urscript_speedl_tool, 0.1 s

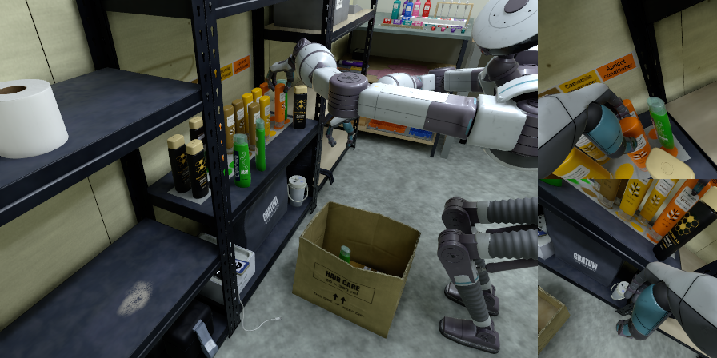R 334 761 1444, 13 99 -7, -87 15 46, 51, tips 21 22 153, 30 93 155, 6 94 155. L 52 544 1588, -4 97 25, 87 15 -46, 33, tips 22 -30 153, 30 -84 155, 6 -84 154. Base. Camera 1339, 0 55 83, 100 0 0

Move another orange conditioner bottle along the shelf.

speedl(in_tool([0.000, 0.000, 0.000, 0.00, 0.00, 0.00]), a=5) # right
rq_move(146) # right
set_thumb([0.000, 0.000, 0.000]) # right
set_index([0.000, 0.000, 0.000]) # right
set_middle([0.000, 0.000, 0.000]) # right
speedl(in_tool([-0.001, 0.001, 0.016, 0.06, 0.02, -0.02]), a=5) # left
rq_move(216) # left
set_thumb([0.000, 0.000, 0.000]) # left
set_index([0.000, 0.000, 0.000]) # left
set_middle([0.000, 0.000, 0.000]) # left
set_base([0.000, 0.000, 0.00])
